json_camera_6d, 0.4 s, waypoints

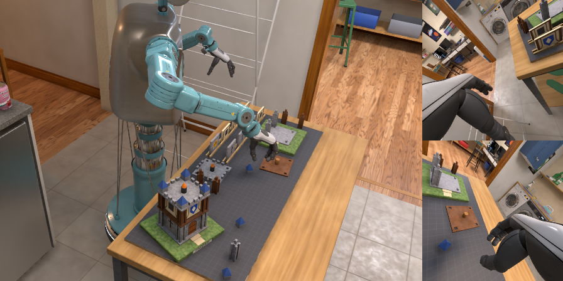R 181 60 1537, -8 81 58, 98 -5 20, 32, tips 15 24 124, 24 71 125, 6 70 125. L 47 -339 2158, -12 82 57, -99 -4 -14, 96, tips 15 12 123, 21 -106 124, 4 -106 125. Base. Camera 1059, 7 -82 -57
{"right": {"position": [0.181, 0.060, 1.537], "rotation": [-0.191, -0.580, 0.792, 0.978, -0.047, 0.202], "gripper": 0.032, "thumb": [0.015, 0.024, 0.124], "index": [0.024, 0.071, 0.125], "middle": [0.006, 0.070, 0.125]}, "left": {"position": [0.047, -0.339, 2.158], "rotation": [0.093, 0.576, -0.812, -0.989, -0.043, -0.144], "gripper": 0.096, "thumb": [0.015, 0.012, 0.123], "index": [0.021, -0.106, 0.124], "middle": [0.004, -0.106, 0.125]}, "base": [0.000, 0.000, 0.000]}

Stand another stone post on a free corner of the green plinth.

{"right": {"position": [0.140, 0.148, 1.422], "rotation": [0.150, -0.556, 0.817, 0.986, 0.149, -0.079], "gripper": 0.032, "thumb": [0.015, 0.024, 0.124], "index": [0.024, 0.071, 0.125], "middle": [0.006, 0.070, 0.125]}, "left": {"position": [0.047, -0.339, 2.158], "rotation": [0.093, 0.577, -0.811, -0.989, -0.042, -0.144], "gripper": 0.096, "thumb": [0.015, 0.012, 0.123], "index": [0.021, -0.106, 0.124], "middle": [0.004, -0.106, 0.125]}, "base": [0.000, 0.000, 0.000]}
